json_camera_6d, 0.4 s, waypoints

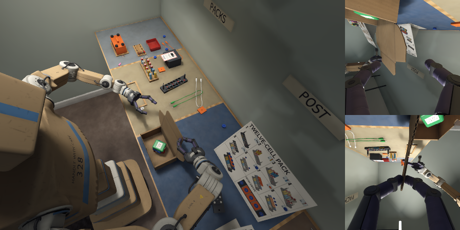R 48 119 830, -42 -50 76, -90 35 -27, 0, tips 0 -5 146, 0 8 146. L -134 -45 1017, 83 54 -13, 50 -62 61, 83, tips 0 50 146, 0 -50 147. Base. Camera 1869, 3 -50 -86
{"right": {"position": [0.048, 0.119, 0.830], "rotation": [0.133, 0.793, 0.594, -0.896, 0.353, -0.269], "gripper": 0.000, "thumb": [0.000, -0.005, 0.146], "index": [0.000, 0.008, 0.146]}, "left": {"position": [-0.134, -0.045, 1.017], "rotation": [-0.251, 0.573, 0.780, 0.497, -0.615, 0.612], "gripper": 0.083, "thumb": [0.000, 0.050, 0.146], "index": [0.000, -0.050, 0.147]}, "base": [0.000, 0.000, 0.000]}

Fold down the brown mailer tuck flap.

{"right": {"position": [0.046, 0.120, 0.828], "rotation": [0.254, 0.743, 0.619, -0.895, 0.424, -0.142], "gripper": 0.000, "thumb": [0.000, 0.015, 0.134], "index": [0.000, -0.021, 0.128]}, "left": {"position": [-0.134, -0.045, 1.017], "rotation": [-0.252, 0.573, 0.780, 0.497, -0.615, 0.612], "gripper": 0.083, "thumb": [0.000, 0.051, 0.146], "index": [0.000, -0.050, 0.147]}, "base": [0.000, 0.000, 0.000]}
